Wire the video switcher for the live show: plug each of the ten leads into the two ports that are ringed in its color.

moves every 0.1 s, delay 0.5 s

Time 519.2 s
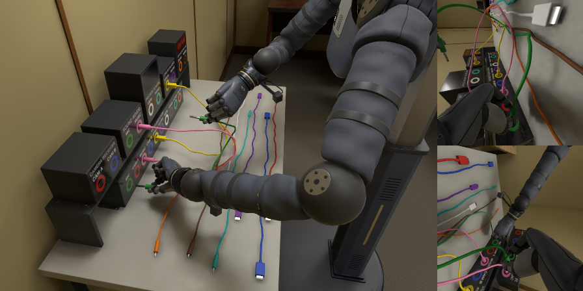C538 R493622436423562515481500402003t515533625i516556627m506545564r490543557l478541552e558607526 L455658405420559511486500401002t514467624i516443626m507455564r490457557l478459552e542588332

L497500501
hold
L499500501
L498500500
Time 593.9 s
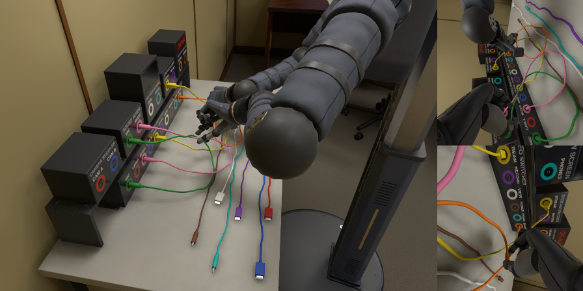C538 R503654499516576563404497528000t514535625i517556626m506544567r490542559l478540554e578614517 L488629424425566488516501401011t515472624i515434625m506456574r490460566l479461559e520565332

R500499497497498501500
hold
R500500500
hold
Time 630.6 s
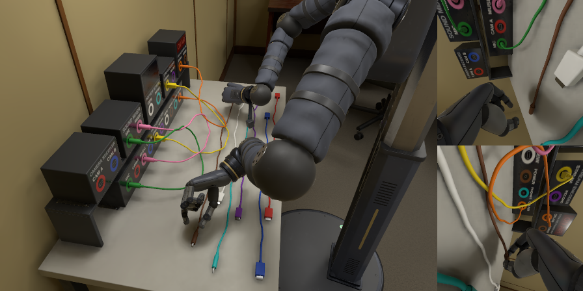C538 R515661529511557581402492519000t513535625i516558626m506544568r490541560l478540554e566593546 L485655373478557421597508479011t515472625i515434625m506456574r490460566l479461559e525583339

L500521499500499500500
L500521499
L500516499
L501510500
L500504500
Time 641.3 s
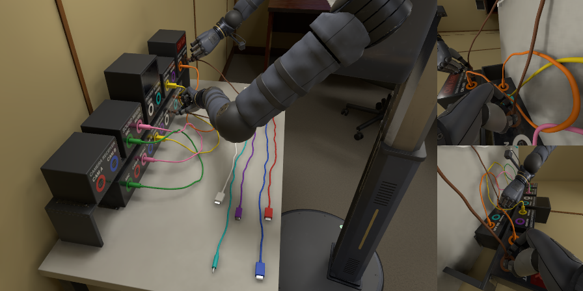C538 R475629558424562520474500403000t514536625i516557626m506545565r490543558l478541552e571541573 L464657503420559514483500401001t515465624i516443626m507456565r490457557l479459552e510601399

Rt502516494i503484494
R498501501t501517494m500500499 L497501499i501515494
Li501516494
Rt502517494
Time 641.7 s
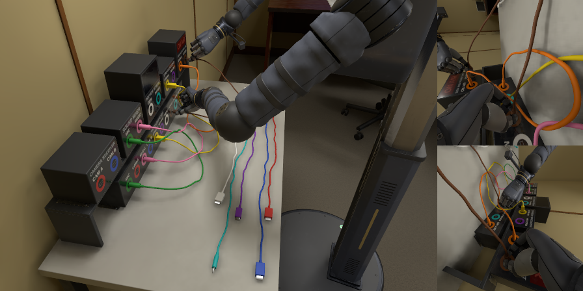C538 R474628558424562520474500403000t513536625i516557626m506545565r490543558l478541552e571541572 L464657503420559515482500402000t515465625i516444626m507456564r490457557l478459551e510600398

Ri502484494l500500499 L496501500
hold
hold
hold
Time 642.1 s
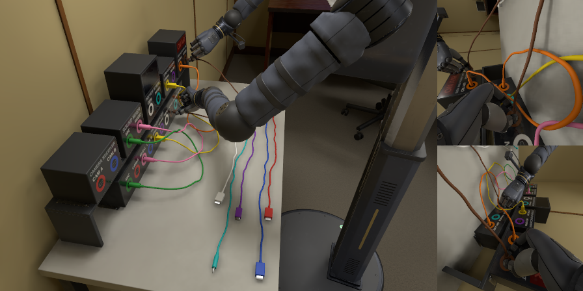C538 R474628558424562520475500403000t514536625i517557626m507545563r490543556l478542551e570541572 L464657503420559515482500402000t515465625i516444626m507455563r490457556l478459551e510600399

R497501500t503519493i503482493 L495501499t502481494i503518493
R496501500499500500500t503522491i503479491 L494501500499500500500t502479492i504520491
R496501501495500501500 L493501500495500501500t502478492i504521491e490489506
R496501502491500501500i500478491 L493500501491500502500
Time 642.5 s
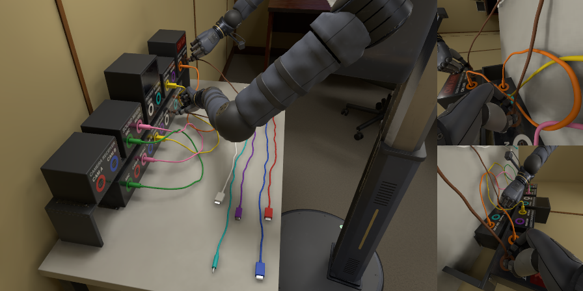C538 R474628558424562520475500403000t513536625i517557626m507545563r490543556l478542551e570541572 L464657503420559515482500402000t515465625i516444626m507455563r490457556l478459551e510600399

R496502502488500502500t503520492i498478490 L492501501488500502500
R495502501488500502500 L492502501488500502500
R494501500498500500500t507520493 L492501500498500500500
R494500499510500498500 L492501498509500498500
R493500498517500497500 L492501497516500497500
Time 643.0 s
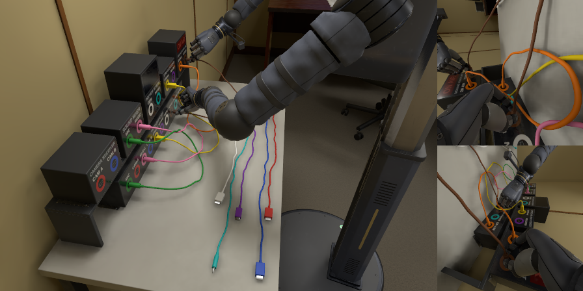C538 R474628558424562518475497403000t514538624i522557626m507545563r490543556l478542551e570541572 L464657503420559514481498402000t515465625i516444626m507455563r490457556l478459551e508599400

R493500498519500497500 L491501497518500497500
R493501499518500497500i503480492 L491501497518499497500
R494501500514500498500 L491502498514499498500
R494500502502500500500 L491502499502500500500
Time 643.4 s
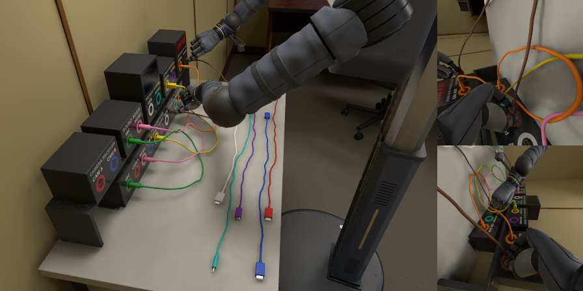C538 R474629559423563511475485404000t511538624i517557626m507545563r490543556l478542551e569544571 L463657504419558508481486403000t516465625i516444626m507455563r490457556l478459551e504595404

R494500504490500502500 L491501501490500502500
R494501505484500503500e499511500 L491501502484500504500
R494501506482500503500t501522492i503478491e500515500 L491501502482499504500
R494501506482501503500 L491502501482499504500
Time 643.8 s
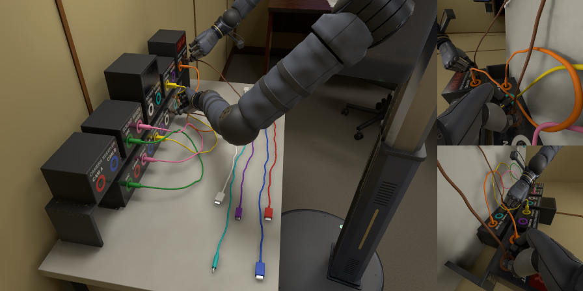C538 R473629558425562524475508404000t515536625i517556626m507545563r490543556l478542551e568539571 L463657503422559520481508402000t516464625i516444626m507455563r490457556l478459551e513603397

R493502504486501503500 L490502500485500503500e483479519
R493502501497500501500i497478490 L490502499495500501500e492491506
R493502499507500499500 L489501497506499499500e502504493
R493501498512500498500t504521492 L489502496512499497500
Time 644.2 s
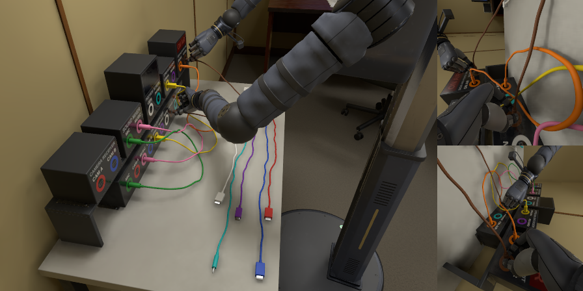C538 R473628558424562521475503403000t516537625i516557626m507545563r490543556l478542551e568540571 L463657504421559518480503402000t517464625i516444626m507455563r490457556l478459551e509600399

R492500499512500498500 L490502496511499498500
L490502497506499499500
R493501501
R494501501501500500500
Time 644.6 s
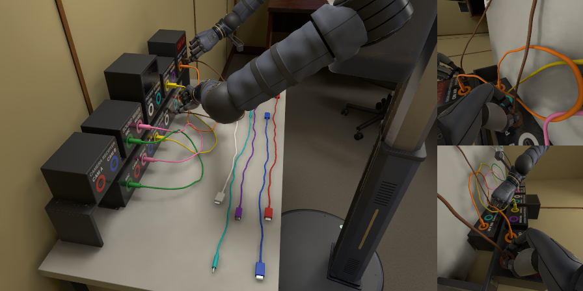C538 R473629559423562511475485404000t514538625i523557627m507545563r490543556l478542551e568545571 L463657504419558508480485403000t519464625i516444626m507455563r490457556l478459551e503593405

hold
hold
hold
hold
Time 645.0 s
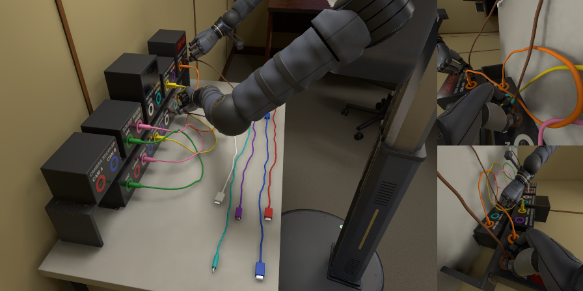C538 R473628558424562519475499403000t514537625i518557626m507545563r490543556l478542551e568541571 L463657504421559515481500402000t518464625i516444626m507455563r490457556l478459551e507597400

R494501502495500501500t505522491 L490502499496499502500
R494500502490501501500 L490501500491499503500
R494501503488501502500 L490501501487500503500
R494501503489500502500 L490501500488501502500
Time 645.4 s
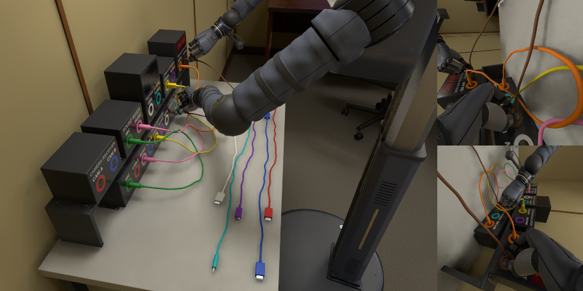C538 R473629558424562520475500403000t514537625i518557626m507545563r490543556l478542551e568541571 L463657504421559516481500402000t519464625i516444626m507455563r490457556l478459551e507597400

R494500502498500501500 L490501498498501500500
R494501500510500499500 L489501496509500498500
R493500498517500497500 L490501494516500497500
R493501498519500496500 L490501495518500497500
